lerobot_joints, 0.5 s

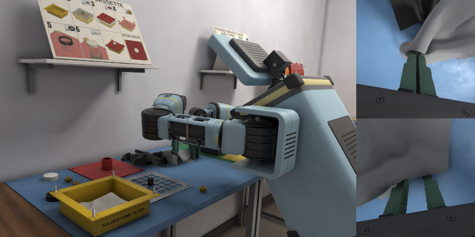R joints 122 23 -91 85 -92 89 -119, 571 -101 14, 0 0 -100, 0 -100 0, 24. L joints 124 18 -82 84 90 -98 66, 556 61 79, 0 -1 -100, 1 -100 1, 2. Torso joints 306. Base. Camera -293 997 410, 66 -74 -15, -74 -67 4
{"right_j1.pos": 121.8, "right_j2.pos": 23.4, "right_j3.pos": -90.5, "right_j4.pos": 84.9, "right_j5.pos": -91.6, "right_j6.pos": 88.6, "right_j7.pos": -118.5, "right_grip.pos": 22, "left_j1.pos": 123.7, "left_j2.pos": 18.3, "left_j3.pos": -82.0, "left_j4.pos": 84.3, "left_j5.pos": 89.6, "left_j6.pos": -97.8, "left_j7.pos": 66.5, "left_grip.pos": 2, "t1.pos": 305.6, "forward.pos": 0.0, "left.pos": 0.0, "turn_left.pos": 0.0}

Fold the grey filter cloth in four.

{"right_j1.pos": 121.6, "right_j2.pos": 23.3, "right_j3.pos": -90.7, "right_j4.pos": 84.7, "right_j5.pos": -91.7, "right_j6.pos": 88.5, "right_j7.pos": -118.6, "right_grip.pos": 22, "left_j1.pos": 123.3, "left_j2.pos": 20.6, "left_j3.pos": -81.7, "left_j4.pos": 87.0, "left_j5.pos": 89.7, "left_j6.pos": -98.0, "left_j7.pos": 66.8, "left_grip.pos": 0, "t1.pos": 305.5, "forward.pos": -0.2, "left.pos": 0.0, "turn_left.pos": 0.0}
